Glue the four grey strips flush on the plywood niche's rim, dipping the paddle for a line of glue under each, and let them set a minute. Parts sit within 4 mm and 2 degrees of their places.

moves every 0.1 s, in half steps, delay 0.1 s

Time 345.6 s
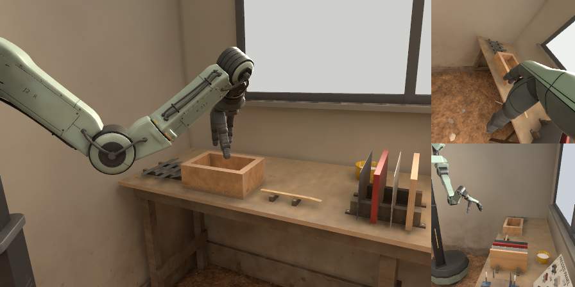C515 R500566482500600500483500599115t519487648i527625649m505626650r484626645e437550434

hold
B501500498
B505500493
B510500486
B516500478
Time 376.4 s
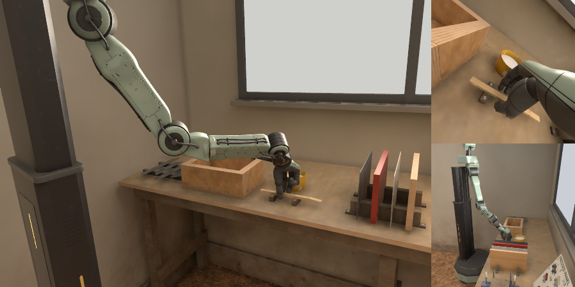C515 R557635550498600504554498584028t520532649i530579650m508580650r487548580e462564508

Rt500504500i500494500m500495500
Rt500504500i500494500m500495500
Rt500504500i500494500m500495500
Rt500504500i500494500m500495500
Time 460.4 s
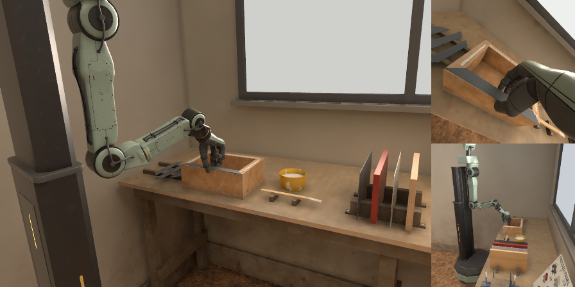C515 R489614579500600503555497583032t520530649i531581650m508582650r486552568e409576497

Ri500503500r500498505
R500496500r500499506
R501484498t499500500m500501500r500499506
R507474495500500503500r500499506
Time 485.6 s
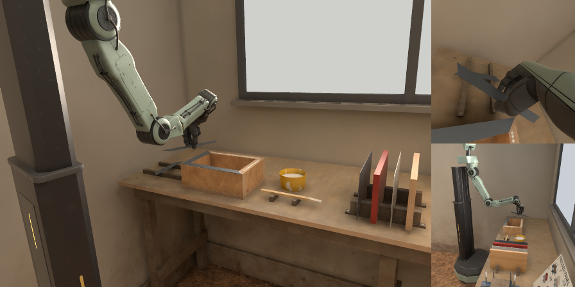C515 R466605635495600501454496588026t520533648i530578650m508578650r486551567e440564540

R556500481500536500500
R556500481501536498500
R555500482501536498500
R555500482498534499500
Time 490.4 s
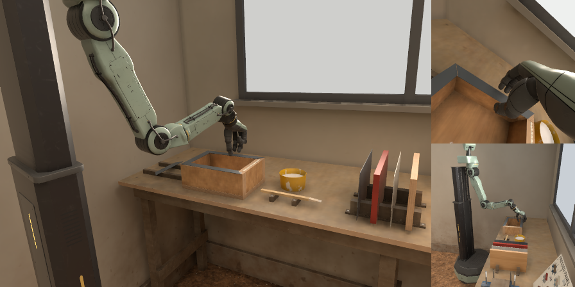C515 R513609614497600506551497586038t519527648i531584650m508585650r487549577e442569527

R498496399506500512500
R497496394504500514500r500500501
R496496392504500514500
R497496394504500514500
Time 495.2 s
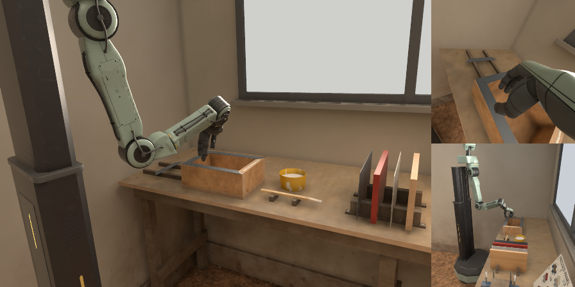C515 R478604591481598503487495599037t519528648i531584650m509585650r487548580e431574512

R434500583505466494500
R434502583505466494500
R434502583504466495500
R434502583504466495500
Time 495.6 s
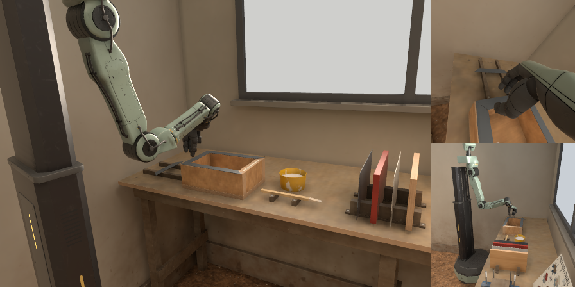C515 R463605609485599500461494592037t519528648i531584650m509585650r487548580e433572520

R434500583504466495500
R434500583504466495500
R434502583504466495500
R434502583504466495500
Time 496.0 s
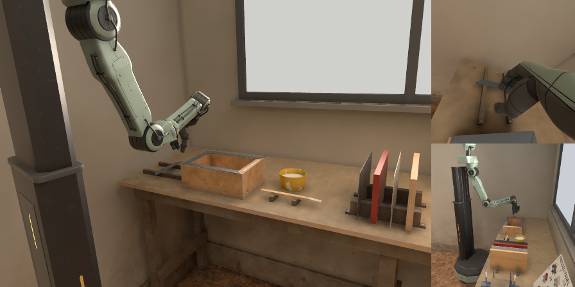C515 R449605628489599498438495578037t519528648i531584650m509585650r487548580e435568534

R436504582505468494500
R442518574504470495500
R449536564504474495500
R464560546504482498500
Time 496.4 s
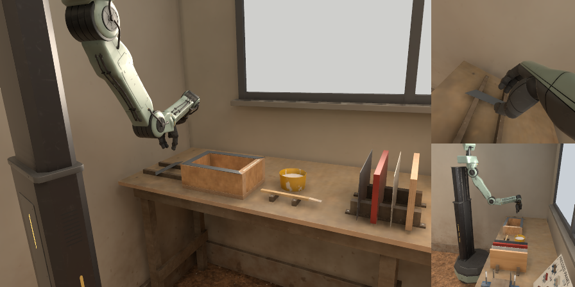C515 R435609645494600497420497561037t519528648i531584650m509585650r487548580e435561551

R479580527503488500500
R493578512
R499560504
R503532500
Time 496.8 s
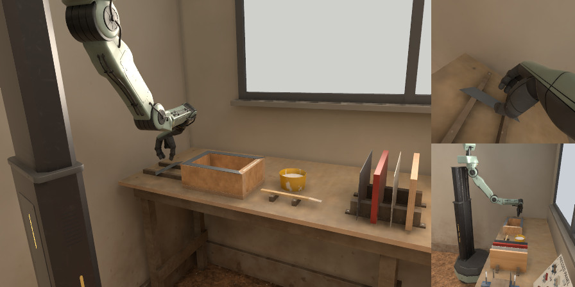C515 R431624650495600497416497554037t519528648i531584650m509585650r487548580e434555559

hold
R501500498501500498500
R500500500
hold
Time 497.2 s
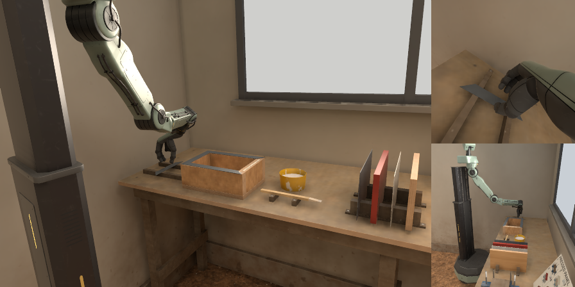C515 R431627650495600498416497554037t519528648i531584650m509585650r487548580e435555559

hold
R500522500
R500540500
R500538500
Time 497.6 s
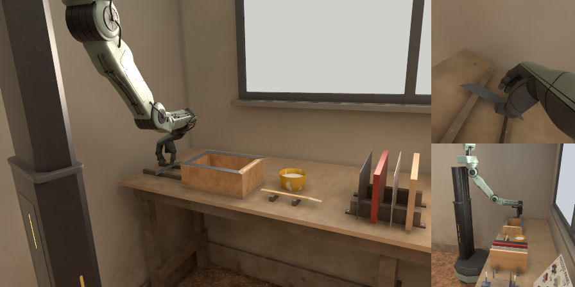C515 R431630650495600498416497554037t519528648i531584650m509585650r487548580e435555560

R502528501t500501500m500499500
R500516500t500504500i500496500m500495500
R500508500
Rt500504500m500495500
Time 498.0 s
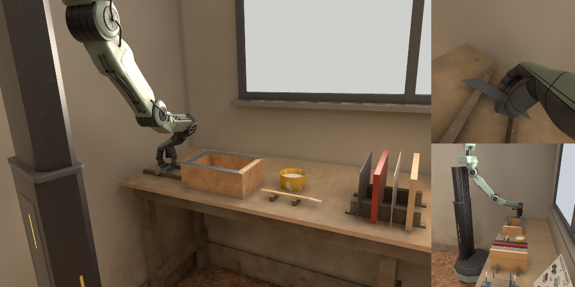C515 R431636650495600498416497554033t519530648i531583650m509582650r487548580e436553562

Rt500503500i500496500m500496500
Rt500503500i500496500
Rt500499500i500499500m499500500
Rt500504499m499499499r500500499
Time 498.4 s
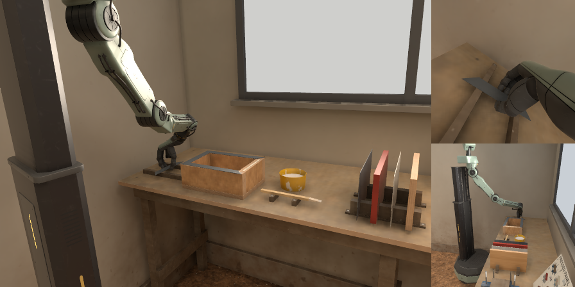C515 R431636650495600498416497554027t519532649i531579650m509578650r487548580e436553562

Rt501508498i500499499m500497498r500500497
R500496500t501511497i499497499m500495498r500500496
R500478500t501509498
R498456499503500500500i499496499r500500497
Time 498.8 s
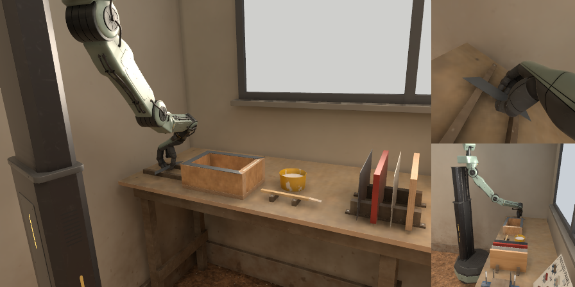C515 R431635650495600498416497554026t520534648i530579649m508579649r487549577e436553562

R500438497508500499500r500500497
R500426497511500499500r500500497
R504416495511500499500t500508498r500501497
R509410492511500499500r500501497
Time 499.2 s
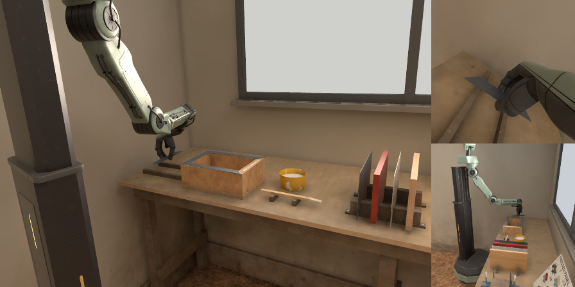C515 R431620650497600505416494554026t520534648i530579649m508578649r487549573e433558555

R525422481510500500500
R547446466506500499500r500501497
R567470454
R583488443
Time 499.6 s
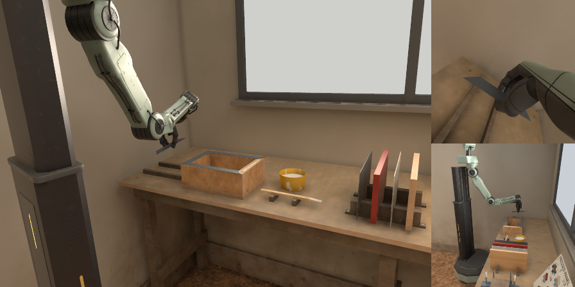C515 R439605645498599512416492554026t520534648i530579649m508578649r486550570e434562549

R590498438496500499500r500501498
R591502437
R591502437497500498500
R592502438497500498500
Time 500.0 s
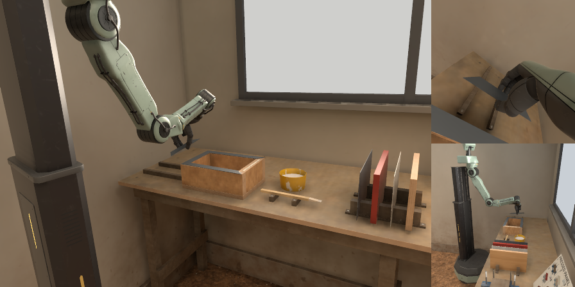C515 R458605631498599511416493554026t520534648i530579649m508578649r486551567e440563543

R592502438494500498500
R594502436
R591500437497500498500
R591500437497500498500
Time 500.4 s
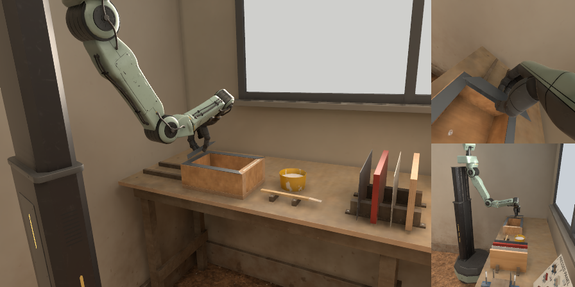C515 R478605617499600508416494554026t520534648i530579649m508578649r486551567e448563539

R591500437494500498500t499508498r500501500
R591500437
R592500438497500498500
R591502437495500496500
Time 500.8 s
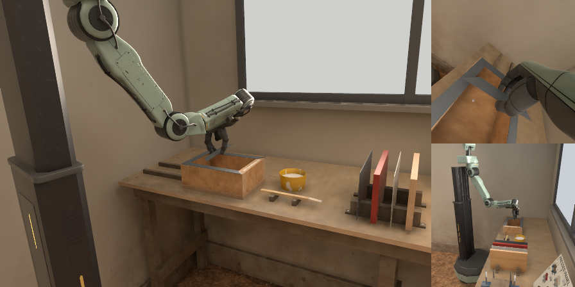C515 R498605603500600507416496554026t519534648i530579649m508579649r486552567e458560535

R591500437
R590500438497500498500
R584500442497500498500
R576500448496500499500
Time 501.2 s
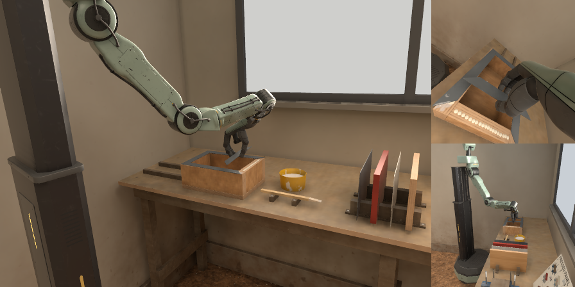C515 R518605589501600505416498554026t519534648i530579649m508579649r486552567e470554533

R558508462494500501500
R533520480492500507500
R516526492490500510500
R507514498
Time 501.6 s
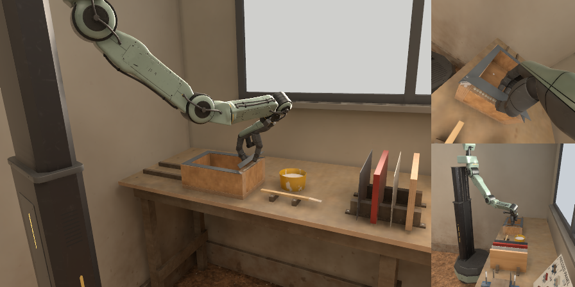C515 R529609581497600500416497554026t519534648i530579649m508579649r486552567e481545532

R502502501497500500500
hold
R498498499
hold
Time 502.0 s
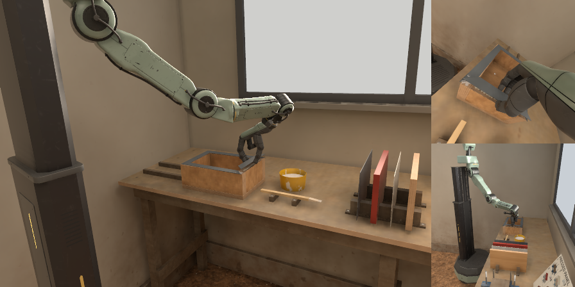C515 R529609581495600498416497554026t519534648i530579649m508579649r486552567e484541534

hold
R500508500500496500500
R500512500500494500500
R500506500500496500500
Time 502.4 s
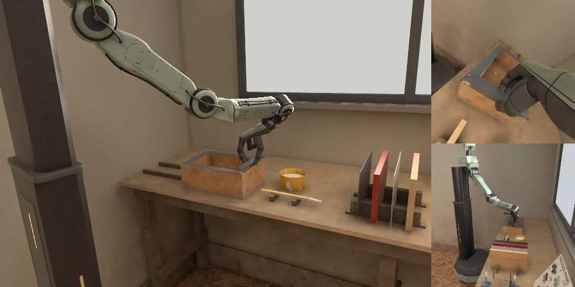C515 R529611581496600498415497553026t519534648i530579649m508579649r486552567e484541534

hold
hold
R500502500
R500504500500498500500
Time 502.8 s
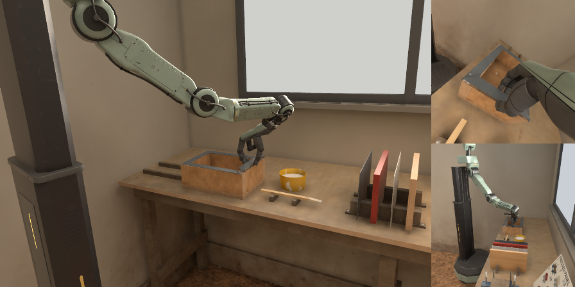C515 R529611581496600498414497552026t519534648i530579649m508579649r486552567e484540534

R500510500
R502518501
R501520498
R502516497
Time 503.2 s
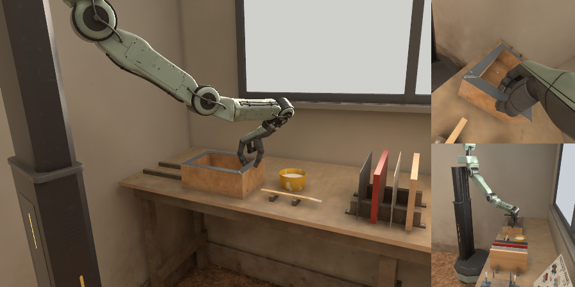C515 R529614581495600498414497551026t519534648i530579649m508579649r486552567e485539535

R505512497
R504506498t501505499i500497499m500496499
R501498498t500501500i500499500m500498500
R500492500t500499500i500499500m500499500
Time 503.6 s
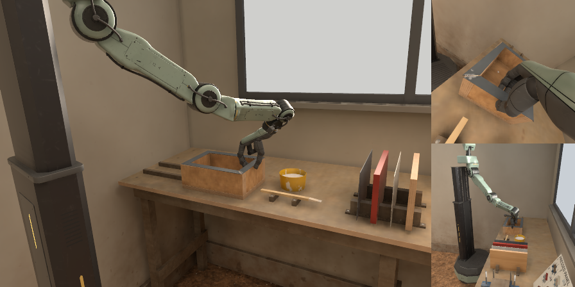C515 R529615581495600498414497551026t519534648i530580649m508579650r486552567e487537535

Rt500499500i500501500m500500499
R499496502t500499500m500501499
Rt500499500i500501500
Rt500497500i500503500m500503500
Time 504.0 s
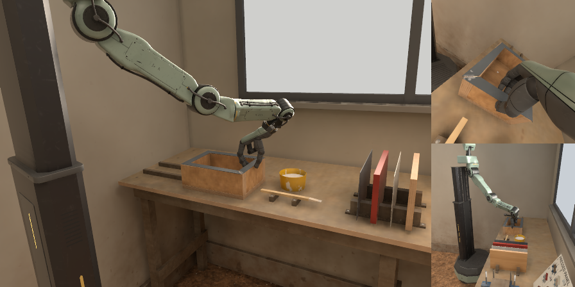C515 R529614581496600498414497551029t518532648i530581649m508580649r486552567e486538535

Ri500502500
Rr500499501
R498496499t501498500i500501500m500502500r500498506
R498476499500502500500r500497508
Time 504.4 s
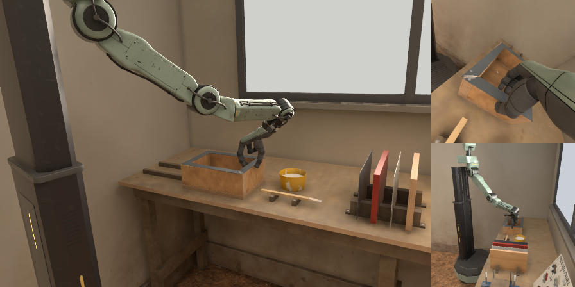C515 R529614581496600498414497551034t518530648i530583649m508583649r486552568e486538535

R498458499503504500500t501497501i500502501m500502501r500497508
R495456496504514498500t501494501i500506501m500505501r500499506
R491460493504522498500t500491500i500509500m500508500r500500504
R489466489506528499500t500489500i500511500m500511500r500500503
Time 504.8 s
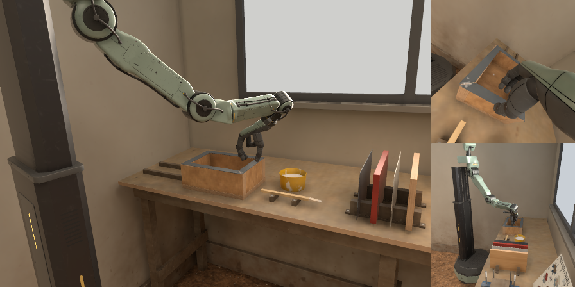C515 R529606581497600500418498557042t519525649i530587650m508587650r487548577e482544532

R489470489508532499500t500489500i500511500m500511500
R486472489508534499500t500488500i500511500m500511500
R486470489507534498500t500490500i500510500m500510500
R486470489508534496500
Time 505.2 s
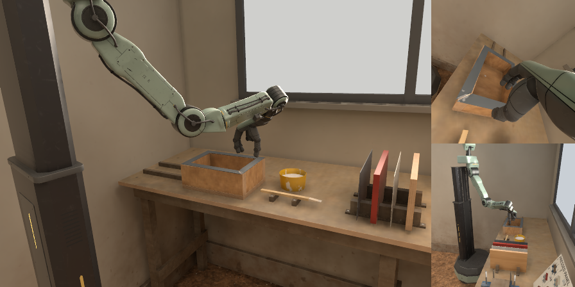C515 R526599579499600506434495575070t519512649i531601650m508600650r487548579e473554525

R486472492510534497500
R487472490508534499500
R487470490508536499500
R486470489510534497500
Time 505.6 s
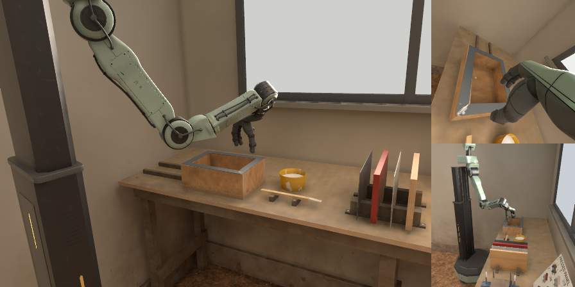C515 R523592577504599512456491589079t519507649i531606650m508605650r487548579e463562518

R485472490508534496500
R485472490507534498500
R486472492508534499500
R486472492510534497500
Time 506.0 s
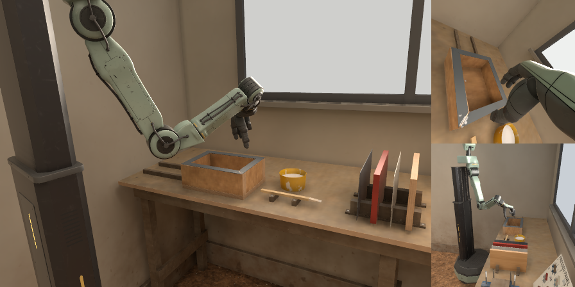C515 R520585575510598516481486597079t519507649i531606650m508605650r487548579e452568513

R487472490508534496500
R487470490508532496500
R486472492507532498500
R489480494504524498500
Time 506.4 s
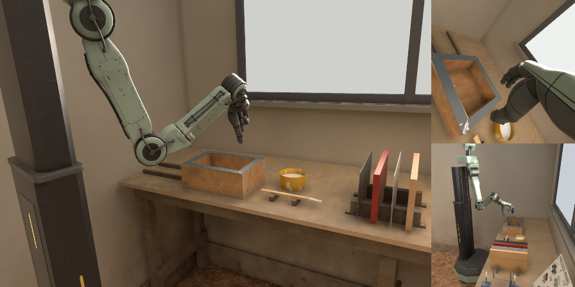C515 R518579573517597519506480598079t519507649i531606650m508605650r487548579e442572510

hold
hold
R502502501500500500500
hold
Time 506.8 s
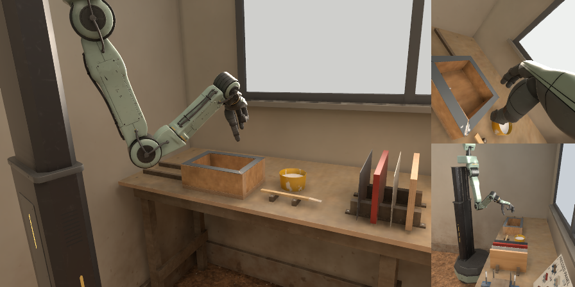C515 R517577572519596519514478597079t519507649i531606650m508605650r487548579e438573508

hold
hold
hold
hold
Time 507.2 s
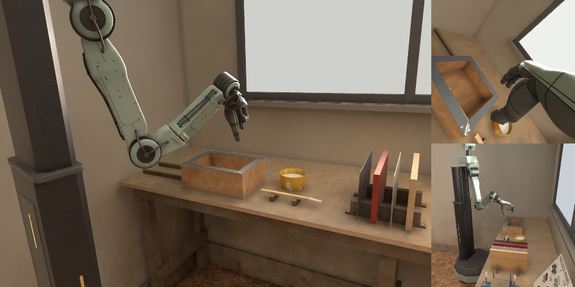C515 R517577572519596519514478597079t519507649i531606650m508605650r487548579e438573508

hold
hold
hold
hold
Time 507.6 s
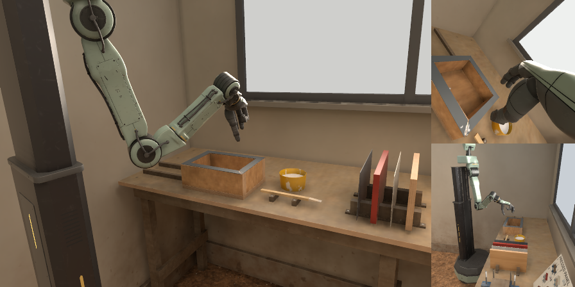C515 R517577572519596519514478597079t519507649i531606650m508605650r487548579e438573508

hold
hold
hold
hold
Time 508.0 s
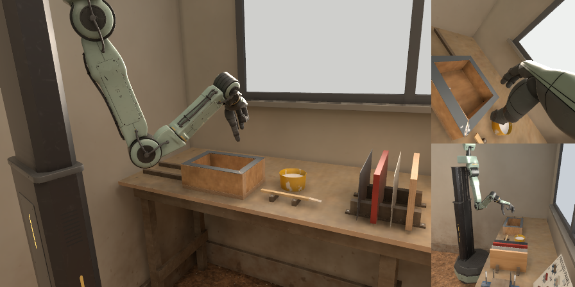C515 R517577572519596519514478597079t519507649i531606650m508605650r487548579e438573508

hold
hold
hold
hold
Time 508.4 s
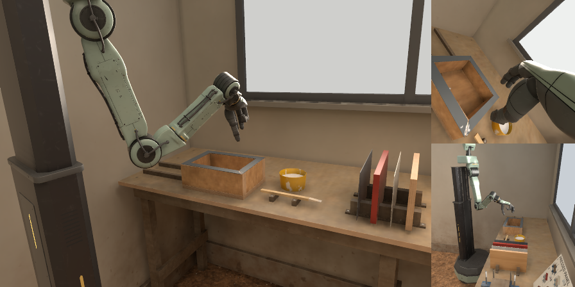C515 R517577572519596519514478597079t519507649i531606650m508605650r487548579e438573508

hold
hold
hold
hold
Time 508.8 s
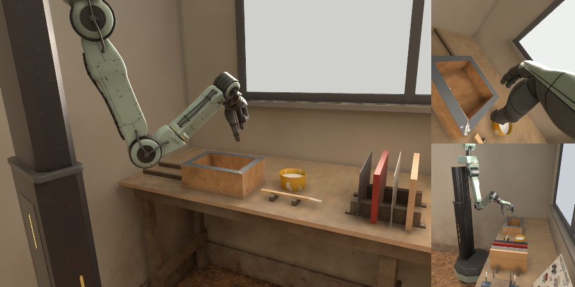C515 R517577572519596519514478597079t519507649i531606650m508605650r487548579e438573508

hold
hold
hold
hold
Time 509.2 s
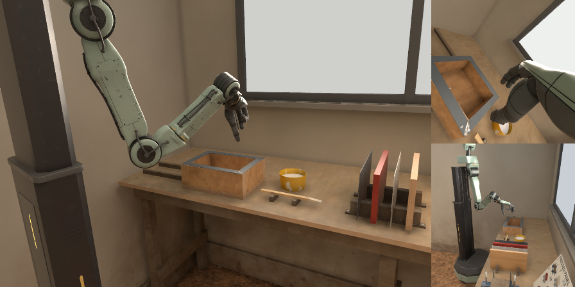C515 R517577572519596519514478597079t519507649i531606650m508605650r487548579e438573508

hold
hold
hold
hold
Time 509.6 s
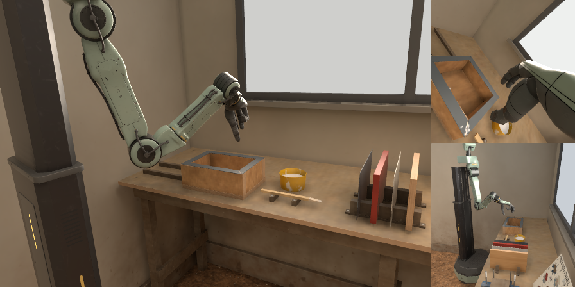C515 R517577572519596519514478597079t519507649i531606650m508605650r487548579e438573508

hold
hold
hold
hold
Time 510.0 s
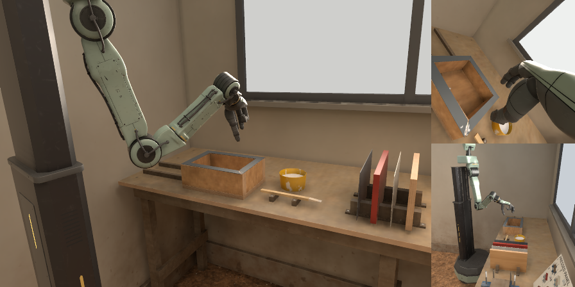C515 R517577572519596519514478597079t519507649i531606650m508605650r487548579e438573508

hold
hold
hold
hold
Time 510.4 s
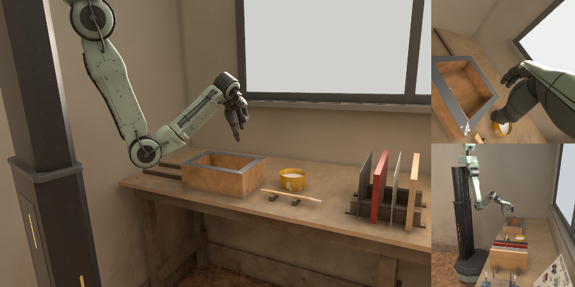C515 R517577572519596519514478597079t519507649i531606650m508605650r487548579e438573508

hold
hold
hold
hold
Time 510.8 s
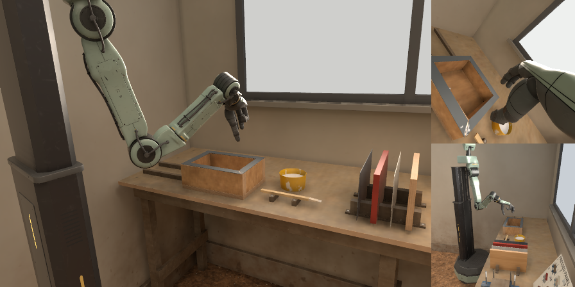C515 R517577572519596519514478597079t519507649i531606650m508605650r487548579e438573508

hold
hold
hold
hold
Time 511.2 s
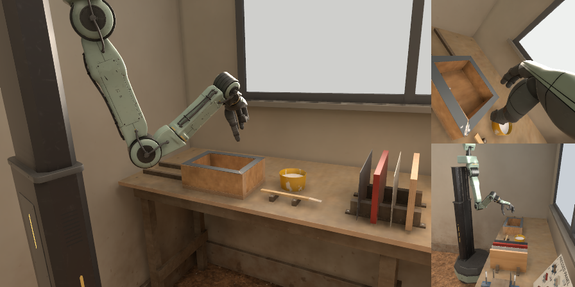C515 R517577572519596519514478597079t519507649i531606650m508605650r487548579e438573508

hold
hold
hold
hold
